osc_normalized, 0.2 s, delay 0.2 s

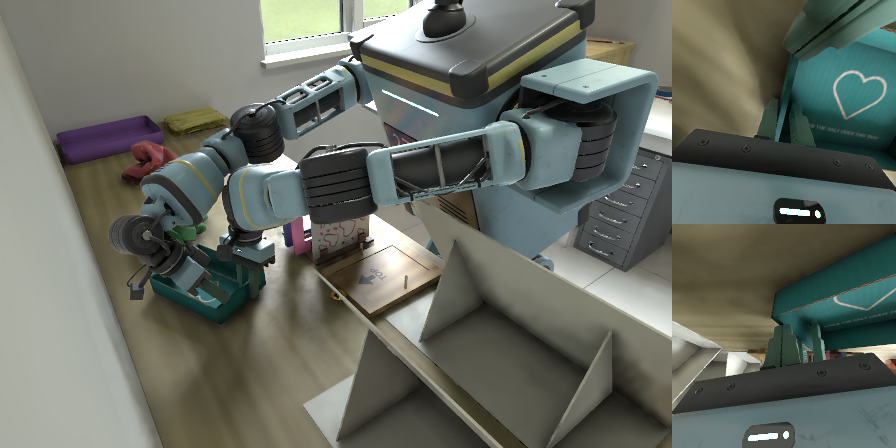R 522 -63 858, -54 8 -83, 16 -97 -20, 0. L 459 -104 818, 12 8 -99, 53 -85 0, 18. Base. Camera 594 631 1434, -36 -76 -54, -89 45 -4

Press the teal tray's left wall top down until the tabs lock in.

[0.000, 0.000, 0.009, 0.000, 0.000, 0.000, 0.91, -0.004, 0.001, -0.002, 0.002, -0.006, -0.013, 0.62, 0.000, 0.000, 0.000]
